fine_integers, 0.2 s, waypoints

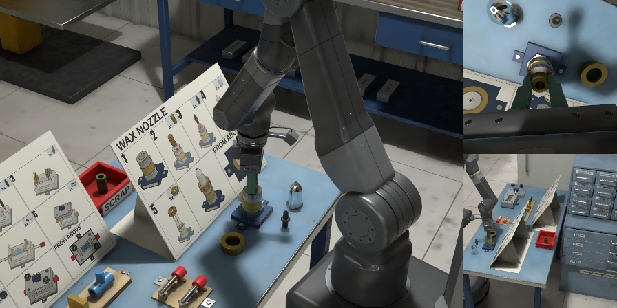R 426 -93 95, 0 0 -100, -54 84 0, 24. Base. Camera -357 892 1083, 53 -62 -58, -76 -65 -1
42624,-9279,9518,-8880,30123,1,2387,0,0,0

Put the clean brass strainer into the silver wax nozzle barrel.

42637,-9254,9433,-8873,30112,-49,4286,11,27,-1
